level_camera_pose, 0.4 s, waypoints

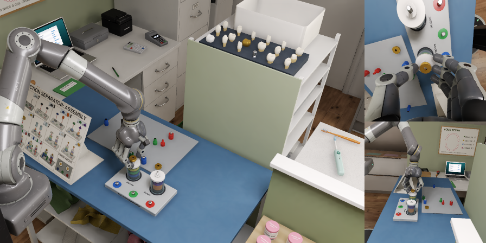R -149 1141 1173, 0 100 0, -78 0 -63, 33, tips 0 -29 176, 30 26 178, 0 28 178, -30 26 178. Base. Camera 1274, 3 63 78, 100 -4 0
R463785543500600500422500437033t500500500i500500500m500500500r500500500 B500500500

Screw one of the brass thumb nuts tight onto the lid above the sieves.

R463785543500600500498500400033i500501500m500501500r500501500
